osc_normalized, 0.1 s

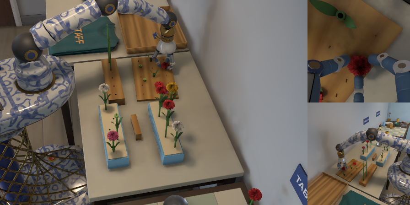R 664 -60 37, 0 -1 -100, 90 -43 0, 37, tips 0 -26 146, 23 13 146, -24 14 146. Base. Camera -184 -1195 1225, 40 57 -72, 84 -54 4

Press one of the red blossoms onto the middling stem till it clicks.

[-0.013, -0.009, 0.057, 0.000, 0.000, 0.000, 0.68, 0.000, 0.000, 0.000, 0.000, 0.000, 0.000, 0.000, 0.000, 0.000, 0.000, 0.000, 0.000]
